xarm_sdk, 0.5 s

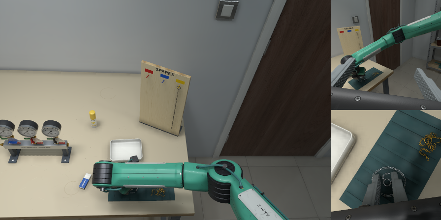R 687 -405 26, -12 -49 -86, -97 22 1, 20. L 560 25 351, -18 -98 -7, -95 19 -24, 110. Camera 371 -8 1034, 31 -58 -75, -83 -55 9
right.set_servo_cartesian([686.7, -405.4, 26.0, 179.3, -30.1, -102.6])
right.set_gripper_position(157)
left.set_servo_cartesian([559.6, 24.5, 351.4, -106.3, -75.4, -174.6])
left.set_gripper_position(850)

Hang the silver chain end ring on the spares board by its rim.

right.set_servo_cartesian([688.8, -404.1, 16.9, 179.4, -30.1, -102.5])
left.set_servo_cartesian([559.8, 24.5, 351.3, -106.2, -75.3, -174.8])
